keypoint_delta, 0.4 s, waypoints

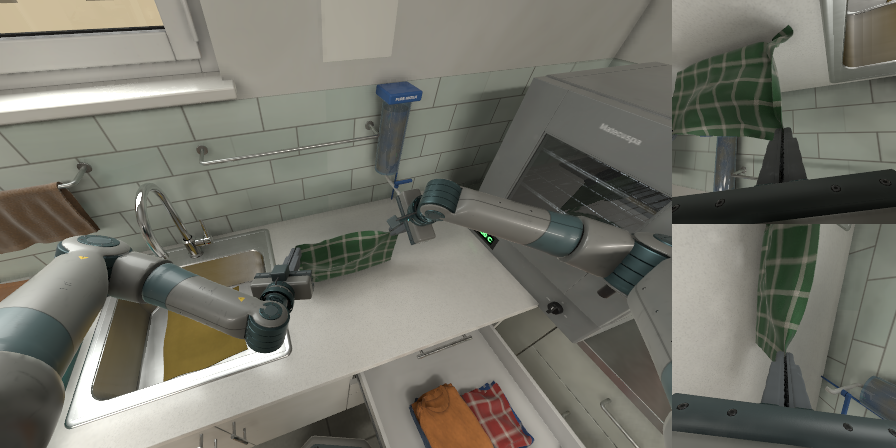R 175 566 535, -15 86 49, -25 -51 82, 2. L -109 560 443, 6 36 93, -99 12 1, 2. Base. Head 3 45. Camera 1669, 0 71 71, 100 0 0

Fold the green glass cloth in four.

R516530451499496508502500501 L510528452515504499506504498 B500500500
